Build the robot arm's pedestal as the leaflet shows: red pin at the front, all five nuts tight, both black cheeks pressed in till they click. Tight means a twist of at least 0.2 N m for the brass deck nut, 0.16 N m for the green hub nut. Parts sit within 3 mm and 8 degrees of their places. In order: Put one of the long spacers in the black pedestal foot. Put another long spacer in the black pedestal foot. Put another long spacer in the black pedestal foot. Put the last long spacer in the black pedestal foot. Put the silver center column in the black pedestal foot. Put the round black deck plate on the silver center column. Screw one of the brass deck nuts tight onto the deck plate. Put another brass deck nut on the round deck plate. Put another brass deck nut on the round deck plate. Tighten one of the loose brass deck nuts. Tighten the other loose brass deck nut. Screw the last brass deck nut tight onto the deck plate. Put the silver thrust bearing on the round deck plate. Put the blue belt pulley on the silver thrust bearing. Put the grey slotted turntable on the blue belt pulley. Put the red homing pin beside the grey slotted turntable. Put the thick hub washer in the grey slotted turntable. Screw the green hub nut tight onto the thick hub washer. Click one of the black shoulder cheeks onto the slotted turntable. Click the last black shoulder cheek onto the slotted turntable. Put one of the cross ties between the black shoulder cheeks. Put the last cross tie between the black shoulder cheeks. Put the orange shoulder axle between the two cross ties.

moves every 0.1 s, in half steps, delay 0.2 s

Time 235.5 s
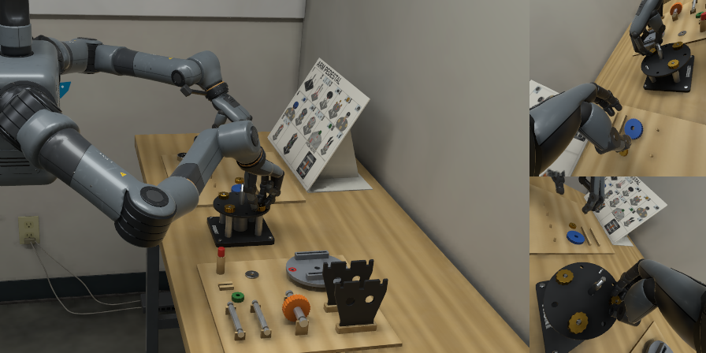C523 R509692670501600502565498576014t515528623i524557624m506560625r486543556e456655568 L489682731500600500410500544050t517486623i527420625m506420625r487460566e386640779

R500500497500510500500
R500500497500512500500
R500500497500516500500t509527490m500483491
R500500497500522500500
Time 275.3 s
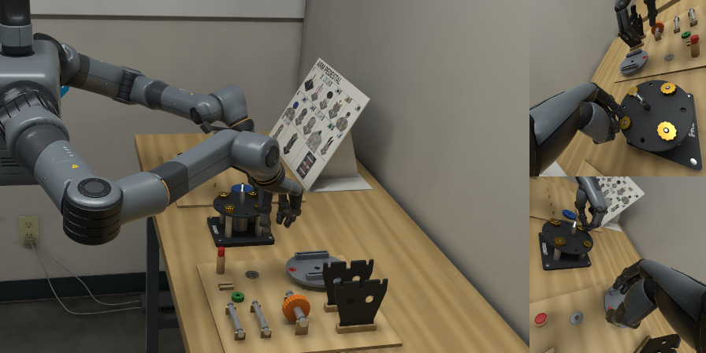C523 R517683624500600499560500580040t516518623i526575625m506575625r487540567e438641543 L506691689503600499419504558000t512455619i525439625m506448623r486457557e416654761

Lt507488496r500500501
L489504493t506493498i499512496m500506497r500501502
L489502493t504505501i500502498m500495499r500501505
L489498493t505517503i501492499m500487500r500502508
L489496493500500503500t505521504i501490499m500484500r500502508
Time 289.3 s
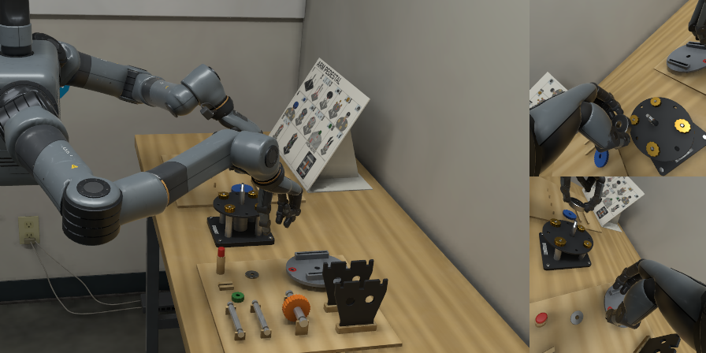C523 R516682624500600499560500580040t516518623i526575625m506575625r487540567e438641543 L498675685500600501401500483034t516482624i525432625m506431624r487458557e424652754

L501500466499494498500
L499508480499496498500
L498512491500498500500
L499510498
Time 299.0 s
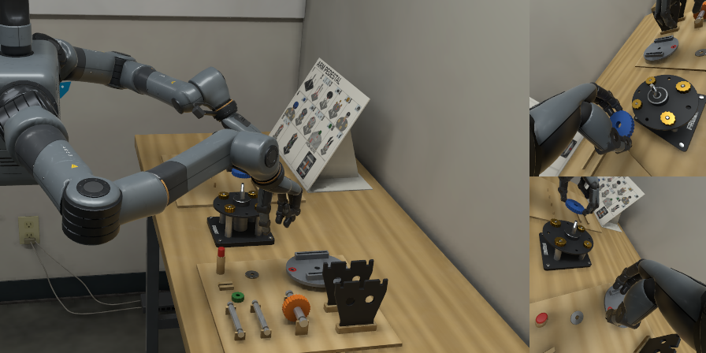C523 R516682624500600499560500580040t516518623i526575625m506575625r487540567e438641543 L498681697500600500402500518049t517489623i526424625m506422624r486458557e413647766

L500464440500466500500
L500468446500468500500
L501476453500472500500e549488452
L501496466501480502500
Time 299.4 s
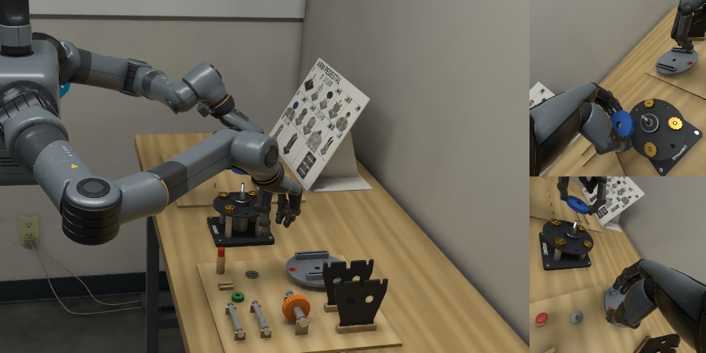C523 R516682624500600499560500580040t516518623i526575625m506575625r487540567e438641543 L498673684500600500400500491049t517489623i526424625m506422624r486458557e425648755

L501514476501486502500
L500528487500492500500
L499528493
L499518498
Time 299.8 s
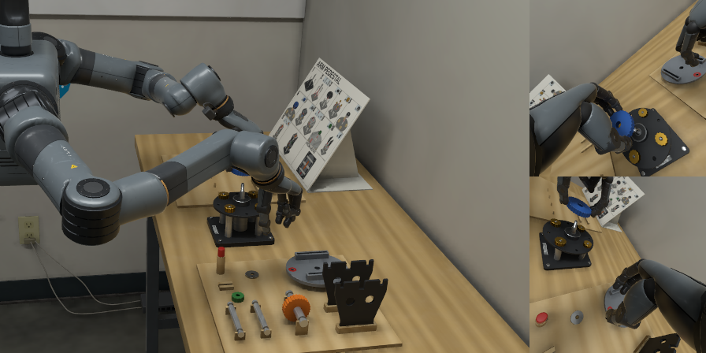C523 R516682624500600499560500580040t516518623i526575625m506575625r487540567e438641543 L498673677500600500403500477049t517489623i526424625m506422624r486458557e430648749

hold
hold
hold
hold
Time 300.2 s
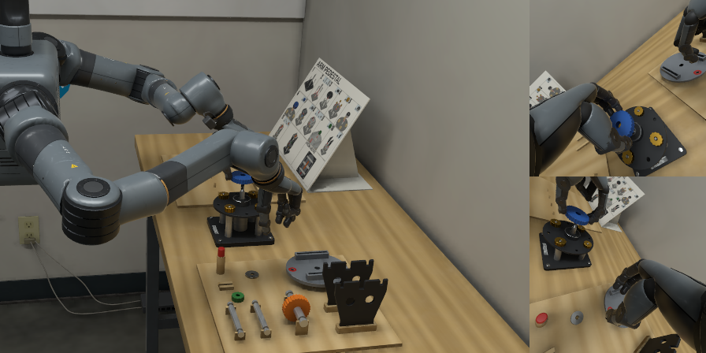C523 R516682624500600499560500580040t516518623i526575625m506575625r487540567e438641543 L498677677500600500403500477049t517489623i526424625m506422624r486458557e430649749

L500504500
L502508499499498498500
L500512497
L499514498499500498500
L500518500
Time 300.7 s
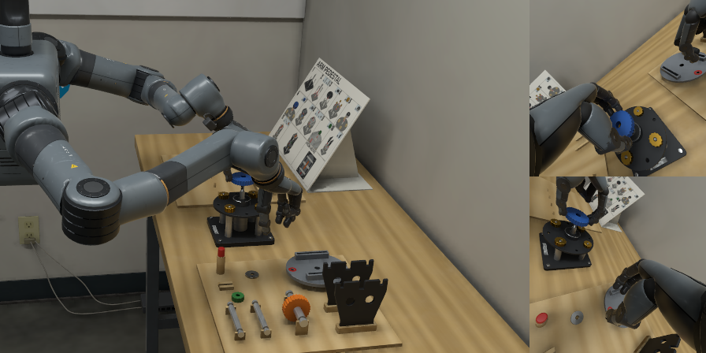C523 R516682624500600499560500580040t516518623i526575625m506575625r487540567e438641543 L499678676501600499403500476049t517489623i526424625m506422624r486458557e430650749

L500522500
L500524500
L500524500
L500524500
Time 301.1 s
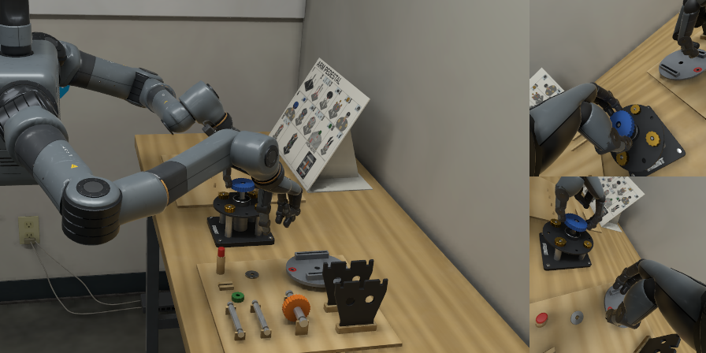C523 R516682624500600499560500580040t516518623i526575625m506575625r487540567e438641543 L499683676501600499403501476049t517489623i526424625m506422624r486458557e429652749

L499524498
L500520500
L500512500
hold
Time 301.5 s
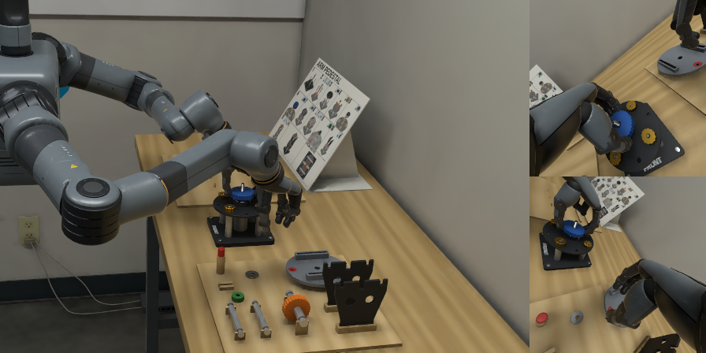C523 R516682624500600499560500580040t516518623i526575625m506575625r487540567e438641543 L499688676501600499403501476049t517489623i526424625m506422624r486458557e428654749

hold
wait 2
Rt500497501i501506500m500501500
Rt500482501i502522498m500513500r500501508
Rt500465497i504541491m500528497r499515534
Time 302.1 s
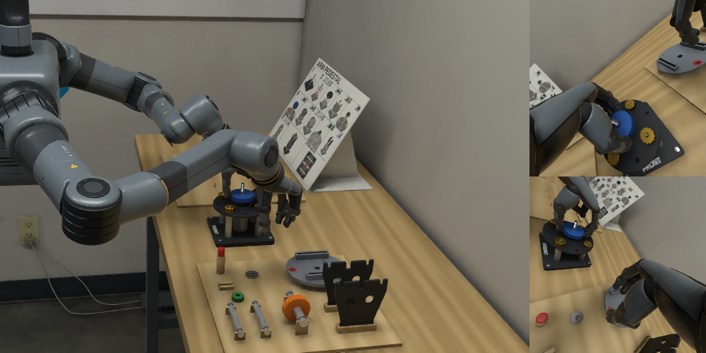C523 R516682624500600499560500580041t516518623i526575625m506575625r487540567e438641543 L499688676501600499403501476049t517489623i526424625m506422624r486458557e427654749

Rt500455488i505546483m500545489r496557547
Rt501463485m500541486r493585530
Rt501476486i502518489m500526488r494572508
Rt501489491i501507495m500513491
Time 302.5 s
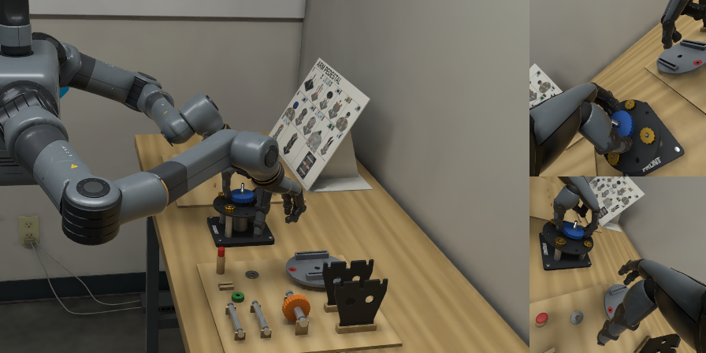C523 R516682624500600499560500580096t516474616i531623611m506617617r484587616e438641543 L499688676501600499403501476049t517489623i526424625m506422624r486458557e427654749

Rt500495495m500507495r498515492
Rm500504497r499508495
hold
R500500500t500506507i499495505m500495505r501495505 Lt500491499i500505499m500505499
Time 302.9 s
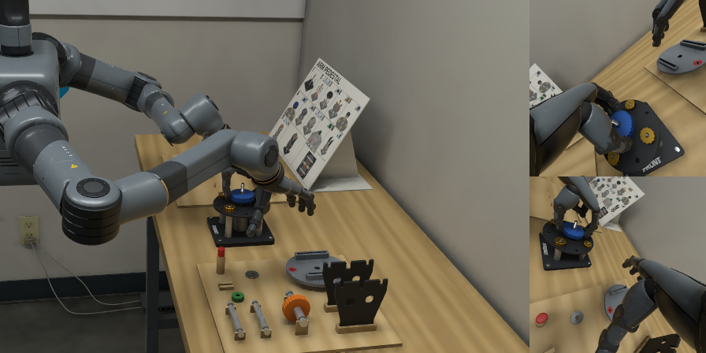C523 R516682624500600499560500580096t517464607i532630606m506630608r480627607e438641543 L499688676501600499403501476049t517489623i526424625m506422624r486458557e427654749

R503502500500496500500t500511509i499490509m500489509r501488510 Lt500499500i500501500m500501500
R507504502500492500500t500511507i499488510m500488510r501488510 L498498501t500501500i500499500m500499500
R513506503500486500500t499509504i498487509m500487509r501488509 Lt500501500i500498500m500498500
R517510502502480499500t499501501i500498501m500500499r500496502 L500490500t500502500i500498500m500498500
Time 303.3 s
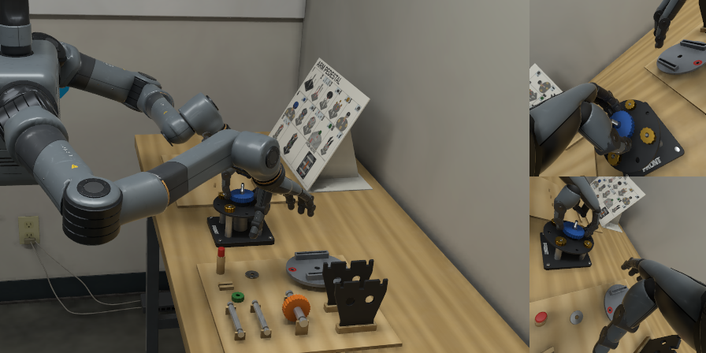C523 R517683624500600499558500581096t517473615i531622614m506622615r481620613e439642543 L499688676501600499403501476052t517491623i526423625m506421624r486458557e427654749

R523512502502476499500t499509504i500496501m500499499r500497501 L500476500t500502500i500497500m500497500
R528514503502472499500t500496498i500496503m500496503r500497501 L501464504498502501500t500507500i501490500m500492500r500501503
R532516505502466499500t500502500i500496503m500496503 L499462514498504501500t500509500i501486500m500488500r500502506e500478516
R532518505502464499500t500498498i500497502m500496503 L498464530500510500500t500506500r500502507
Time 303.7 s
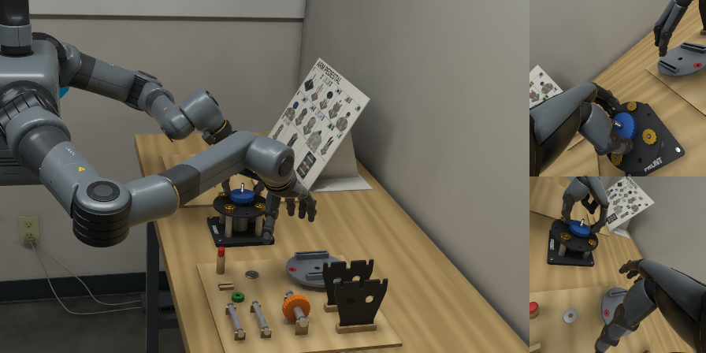C523 R522685624501600500543499590096t517480619i530615618m506618617r481615616e443645547 L499684677501600498403500477058t517493623i527419625m506417624r487458557e428653749

R533518506502464499500t500502500i500498501m500498501 L499470547500516500500r500501506
R533518506502466499500t500502501 L496472565501522502500r500500504
R533518506502464499500t500506502i500495502m500497501 L493468586501530502500r500500503
R532516505502464499500t500517505i499489504m500494502 L490464598500534500500
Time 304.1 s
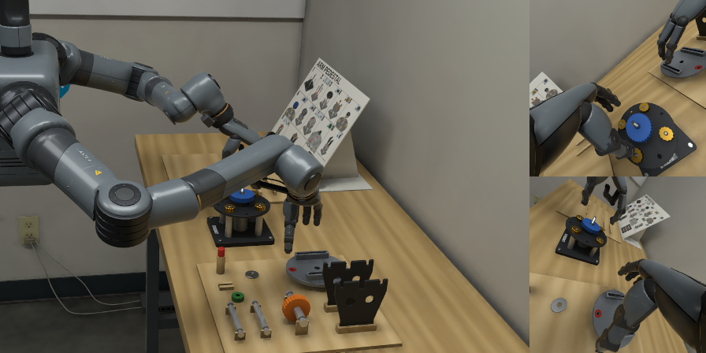C523 R529689625501600502517498599096t517480618i530612620m506613621r481612618e451648557 L498677686500600499401500488075t517499623i528408625m506408624r487460565e423648758

R531516506502466499500t500501501i500501500m500500501 L485460602500536500500
R528516506502468499500t500496499 L481458603500538500500e415448561
R527514504500472497500m500503499 L478458603500538500500
R523514502500478497500 L476462597501534502500
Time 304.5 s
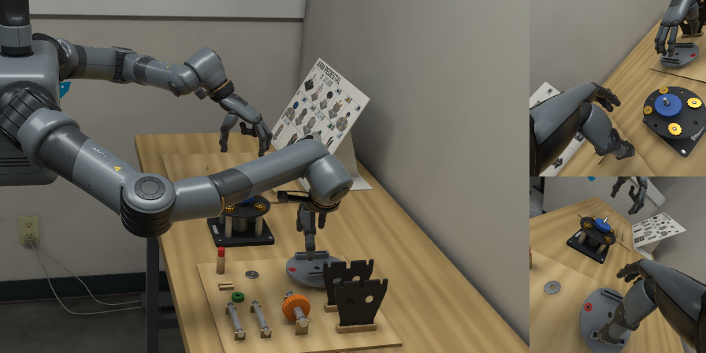C523 R535693626500600504494496600096t517488621i529607622m506611622r481612618e457649566 L496670705500600499401500511075t517499623i528408625m506408624r487460567e411643769

R516514500500484500500 L475466587501532502500
R508516501500488500500 L478472572501526502500
R506516501 L483482552500520500500
R503514500 L489494534500514500500
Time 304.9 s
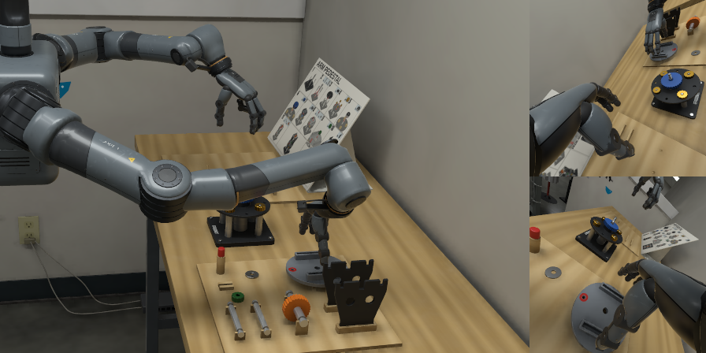C523 R540696627500600505477495597096t517481619i530612621m506613621r481612618e464646579 L491661726500600500407500538075t517499623i528408625m506408624r487460567e391630779

L492506519
L496512508501502502500
hold
hold
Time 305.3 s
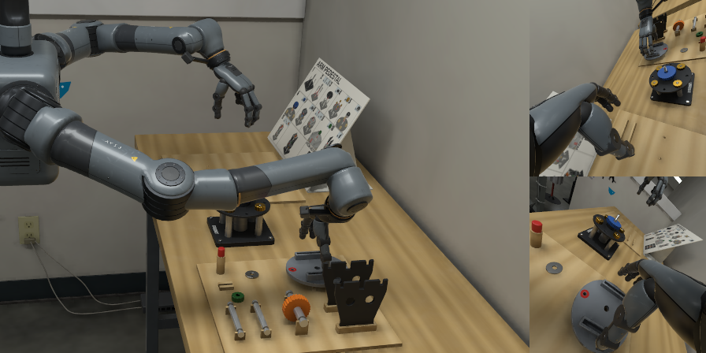C523 R540698627500600505476496597096t517481619i530612621m506613621r481612618e464647580 L489661731500600500410500544075t517499623i528408625m506408624r487460567e388629780

hold
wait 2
R499514496t500505503i499493504m500496503r500496502
R499528493498500501500
R499532493t500506503m500495503r500497502
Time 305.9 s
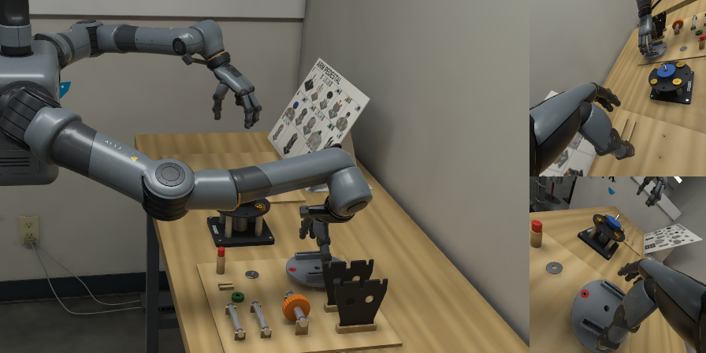C523 R540698626500600504476496597096t517481619i530612621m506613621r481612618e464647580 L489662731499600500410499544075t517499623i528408625m506408624r487460567e388629780

R499524496t500507502m500494501r500497502
R499514498i500499501m500494501r500497502
Rt501500500m500495500r500496501
R500502500t500498499i500502499m500499500r500495500
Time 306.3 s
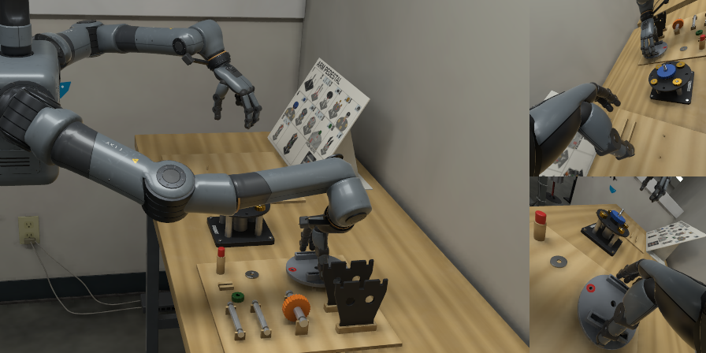C523 R540704625499600504476496597096t517487622i529605623m506606624r482608620e464649581 L489662731499600500410499544075t517499623i528408625m506408624r487460567e388629780

Rt500506502i500499500m500498500r500495500
Rt500514503i500495501m500497500
Rt500520504i500492502m500495501r500497501
Rr500496501
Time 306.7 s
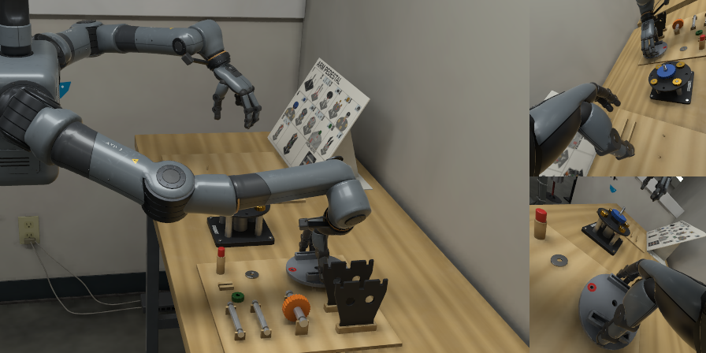C523 R540704625499600504476496597096t517486621i529606623m506605624r482603621e464649582 L489662731499600500410499544075t517499623i528408625m506408624r487460567e388629780

Rt500523505i499486504m500488501
Rm500487500
hold
Ri499488503m500489500
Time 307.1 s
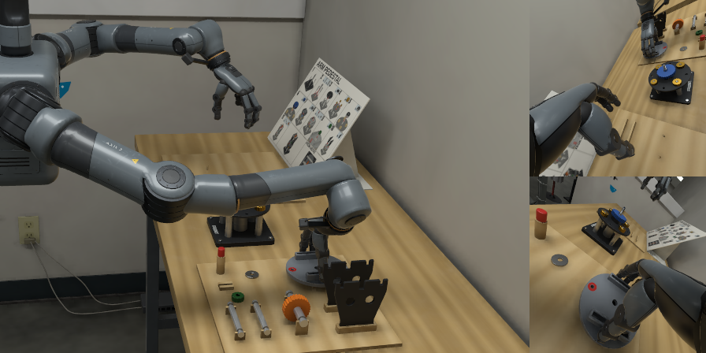C523 R540704625500600504476496597096t517489622i529604624m506604625r482603621e464649582 L489662731499600500410499544075t517499623i528408625m506408624r487460567e388629780

R500502500
hold
R502500499
hold
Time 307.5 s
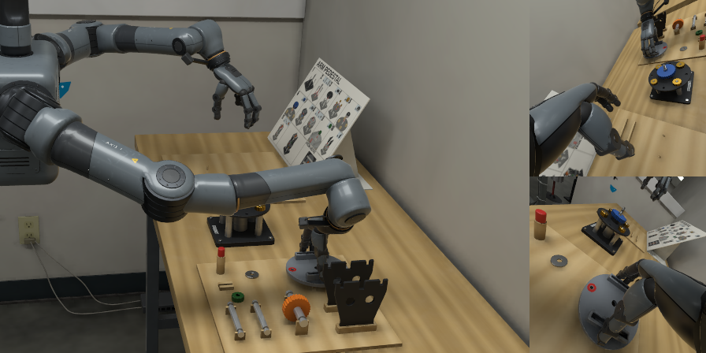C523 R540704625499600503476497597096t516488622i529603625m506603625r482602621e464649582 L489662731499600500410499544075t517499623i528408625m506408624r487460567e388629780

hold
hold
R498486501
R495470504
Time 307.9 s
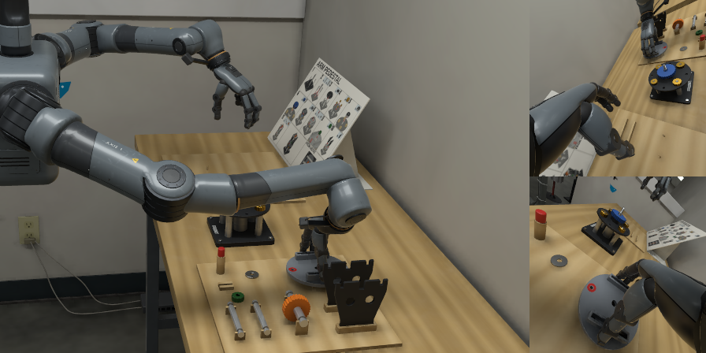C523 R540704625499600503477497597096t516488622i529603625m506603625r482602621e464648582 L489662731499600500410499544075t517499623i528408625m506408624r487460567e388629780

R489458514
R478454523e497492474
R466458538e492494471
R455460549
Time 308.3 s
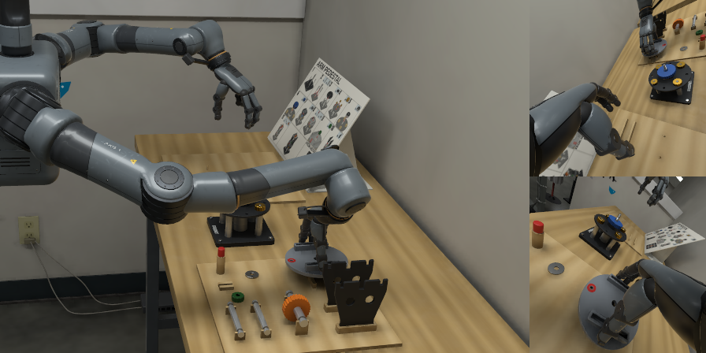C523 R538697628499600504476496597096t516488622i529603625m506603625r482602621e463647577 L489662731499600500410499544075t517499623i528408625m506408624r487460567e388629780

R445458560
R439452568501498502500
R437448572i500490503
R436450573
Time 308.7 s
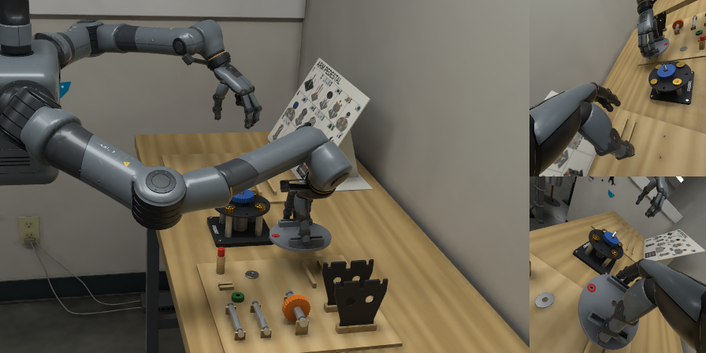C523 R527688641500600503476497597096t516488622i529603625m506603625r482602621e461648572 L489662731499600500410499544075t517499623i528408625m506408624r487460567e388629780

R434450571
R434450571
R436450570i499491501e510486510
R439454570t501508500i500496500m500497500r500499500
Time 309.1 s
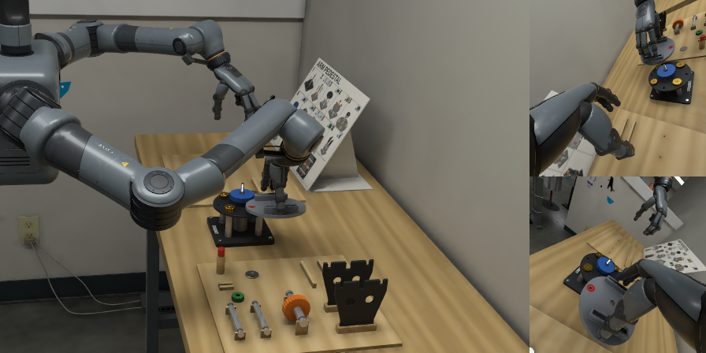C523 R513677657500600504476497597071t517507626i528593627m506594625r483600622e461647572 L489662731499600500410499544075t517499623i528408625m506408624r487460567e388629780

R445460563t500484497i501509497r500500499 L500500500
R468478536t500485497i501510497m500495500r500497499
R490494510t500487497i501510497m500495500r500496500
Rt500497498i501505498m500495500r500495500
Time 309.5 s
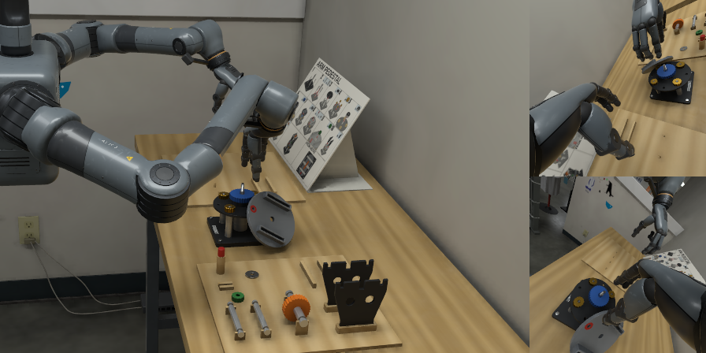C523 R502669670500600503476497597074t517502625i528592627m506591625r483599621e463645575 L489662732499600500410499544075t517499623i528408625m506408624r487460567e388629780

R502500499500500500500t500501499i500504498m500495500r500495500
R500500500t500503500i500504498m500495500r500495500
Rt500505500i501509498m500495500r500495500
Rt500505500m500495500r500495500
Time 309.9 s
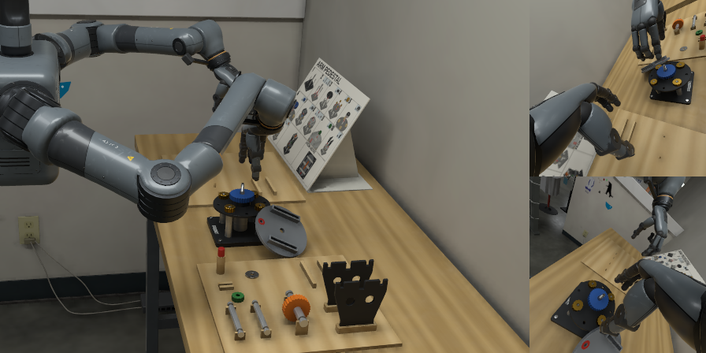C523 R503669670500600504476496597073t517500624i528593627m506584625r483593621e463645575 L489662731499600500410499544075t517499623i528408625m506408624r487460567e388629780

Rm500495500r500495500
Rt500504500m500495500r500495500
Rt500504500m500495500r500495500
Rt500504500m500495500r500495500
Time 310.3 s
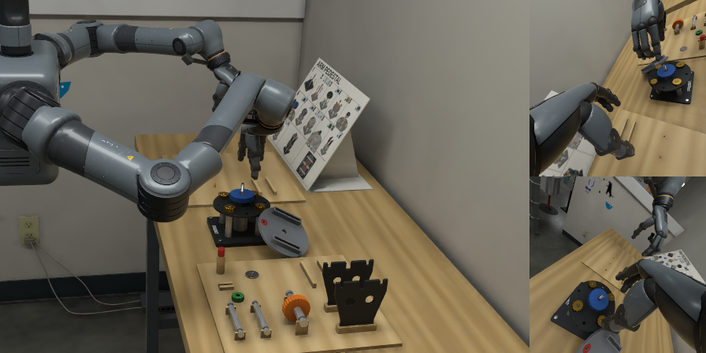C523 R502669670500600504476496597068t517505624i529601625m506578625r484587621e463645575 L489662731499600500410499544075t517499623i528408625m506408624r487460567e388629780

Rt500504500m500495500r500495500
Rt499504500m500495500r500495500
Rt499504500m500495500r500495500
Rt500504500m500495500r500495500
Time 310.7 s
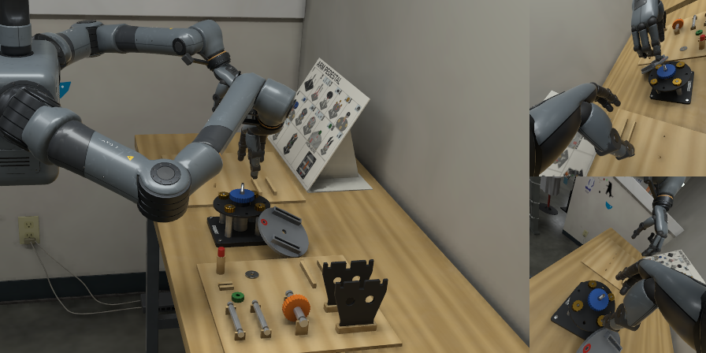C523 R502669670500600504476496597061t517509624i529601625m506572625r484581621e463645575 L489662731499600500410499544075t517499623i528408625m506408624r487460567e388629780

Rt500504500m500495500r500495500
Rt500504500m500495500r500495500
Rt500504500m500495500r500495500
Rt500504500m500495500r500495500
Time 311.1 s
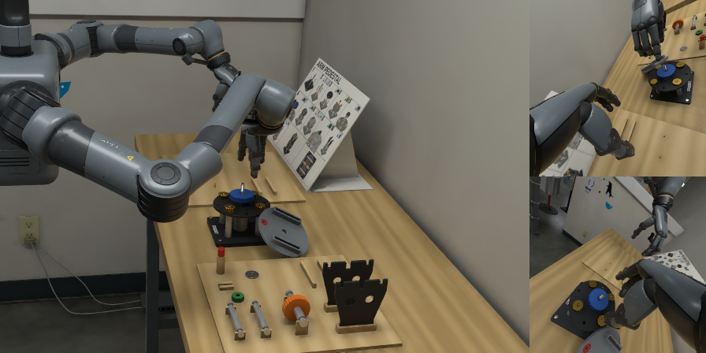C523 R502669670500600504476496597053t517514624i529601625m506566625r485575621e463645575 L489662731499600500410499544075t517499623i528408625m506408624r487460567e388629780

Rt500504500m500495500r500495500
Rt500504500m500495500r500495500
Rt500504500m500494500r500495500
Rt500504500m500494500r500495500
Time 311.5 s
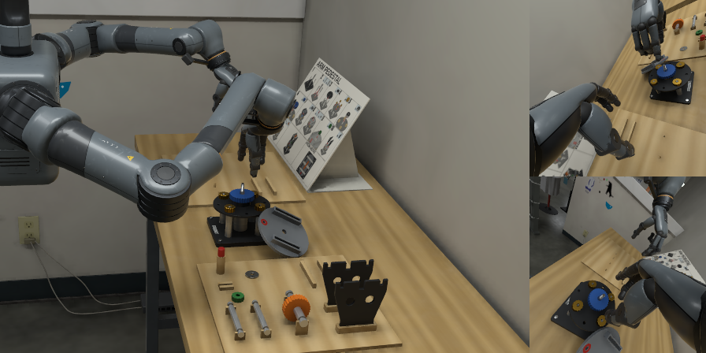C523 R502669670500600504476496597046t517518624i529601625m506560625r485569621e463645575 L489662731499600500410499544075t517499623i528408625m506408624r487460567e388629780

Rt500504500m500494500r500495500
Rt500504500m500495500r500495500
Rt500504500r500495500
Rt500504500r500495500
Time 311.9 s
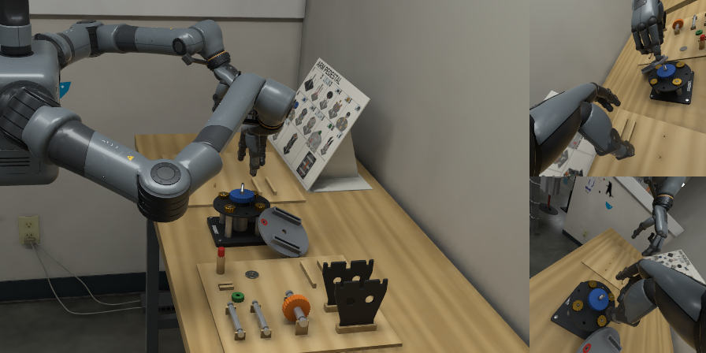C523 R502669670500600504476496597038t517523624i529601625m506553625r486563621e463645575 L489662731499600500410499544075t517499623i528408625m506408624r487460567e388629780

Rt500504500r500495500
Rt500504500r500495500
Rt500504500r500495500
Rt500505500r500495500
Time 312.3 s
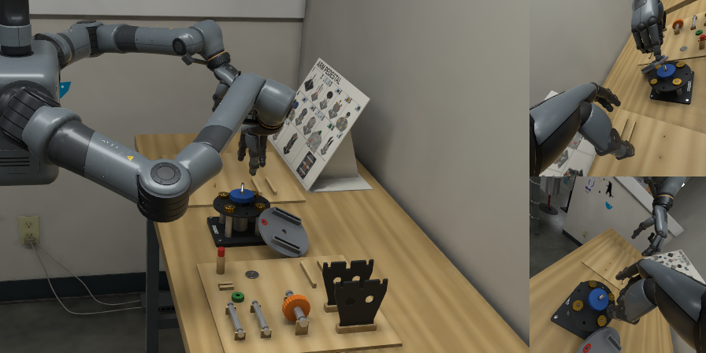C523 R502669670500600504476496597033t517527624i529601625m506552625r487557621e463645575 L489662731499600500410499544075t517499623i528408625m506408624r487460567e388629780

Rt500505500
Rt500505500
Rt500505500r500499500
Rt500505500
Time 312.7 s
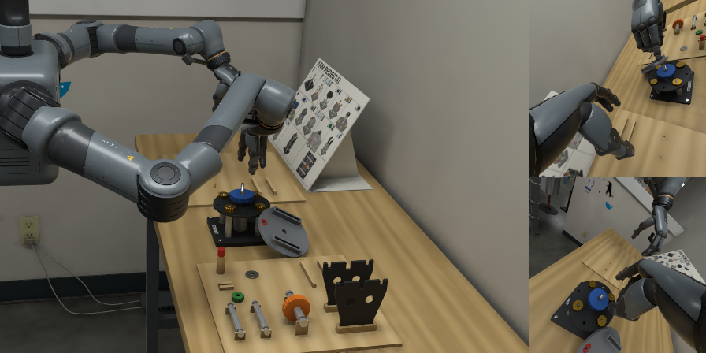C523 R502669670500600504476496597027t517533624i529601625m506552625r487552621e463645575 L489662731499600500410499544075t517499623i528408625m506408624r487460567e388629780

Rt500505500
Rt500505500
Rt500505500
Rt500504498i500499500m500498499r499515500
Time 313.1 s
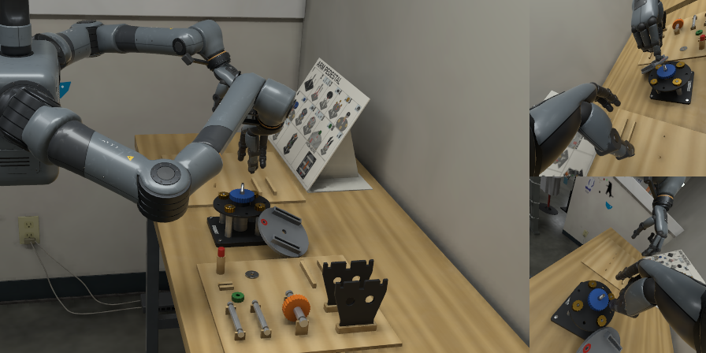C523 R502669670500600504476496597021t517539624i529601625m506552625r487552621e463645575 L489662731499600500410499544075t517499623i528408625m506408624r487460567e388629780

Rt501510496i500494501m500496498r498518500
Rt500501500i500497500m500499500r500498500
Ri500501499r500494500
Ri501505498r501494499
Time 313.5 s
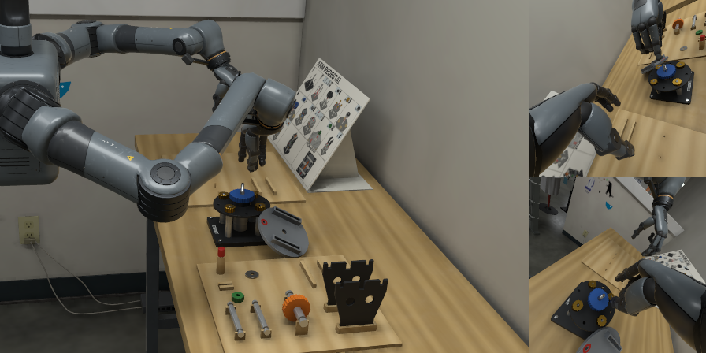C523 R502669670500600504476496597012t518544622i528593627m506551625r486565622e463645575 L489662731499600500410499544075t517499623i528408625m506408624r487460567e388629780

Ri501505497r500495499
Ri500504498r500495500
Rm500500499r500495500
Rt500507498i500502500m500498499r499515500
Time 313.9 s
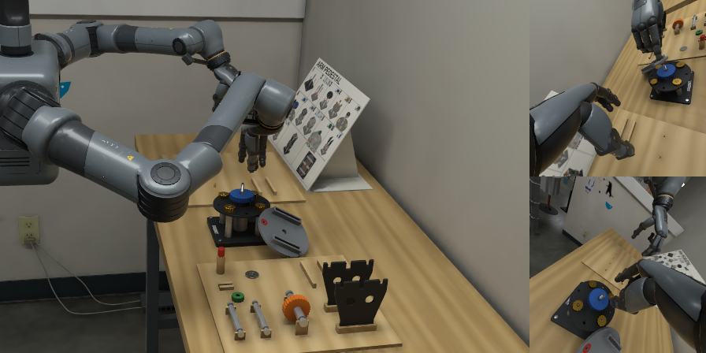C523 R502669670500600504476496597015t517542624i528596626m506551625r487554621e463645575 L489662731499600500410499544075t517499623i528408625m506408624r487460567e388629780

Rt500501500i500500499m500500499r499507500
Ri500497500r500497500
Rt499498500r501494500
Ri500496500m500499500r501494499
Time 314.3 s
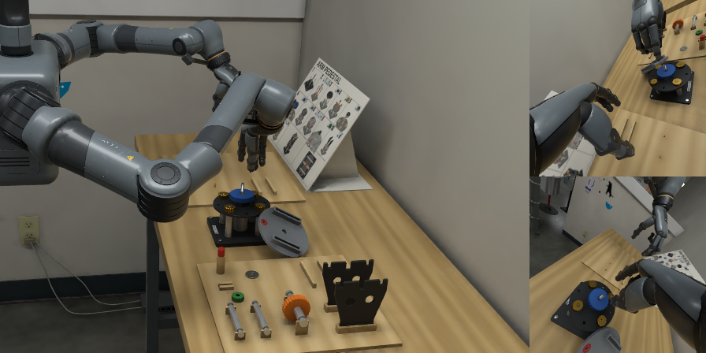C523 R502669670500600504476496597014t518543624i528596625m506552625r486560621e463645575 L489662731499600500410499544075t517499623i528408625m506408624r487460567e388629780

Ri500496500r500496499
hold
Ri500496500r500497500
Ri500496500
